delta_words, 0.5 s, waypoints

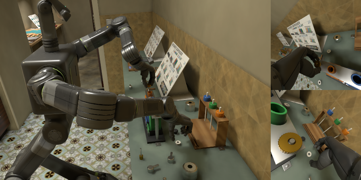R 149 594 757, 0 100 1, 82 0 57, 47, tips 15 16 124, 24 77 125, 6 78 125, -10 41 66, -21 39 59. L 38 470 1040, 0 100 0, -65 0 -76, 21, tips 15 -27 124, 24 -62 125, 6 -63 125, -10 -43 56, -22 -42 51. Base. Camera 1470, -3 43 90, 100 7 0

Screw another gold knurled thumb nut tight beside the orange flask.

R left 1 up 1 away 1 open 1t500500500i501499500m500500500r500500500l500500500 L left 1 down 1 away 2 close 15t501489497i499506498m500505498r500500500l500500500 B500500500
